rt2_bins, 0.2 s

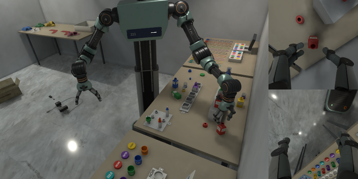R 410 -387 222, 0 0 -100, -21 98 0, 126, tips 0 -75 146, 12 74 147, -12 74 147. L 531 433 108, 0 0 -100, -28 96 0, 51, tips 0 35 146, 12 -34 147, -12 -34 147. Base. Camera 1340 0 897, -83 -7 -55, -3 100 -9

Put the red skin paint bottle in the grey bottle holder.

0 128 128 128 128 128 128 0 128 128 128 128 128 128 128 128 128 128 129 119 127 129 128 151 128 128 128 128 128 128 128 128 128 128 128 128
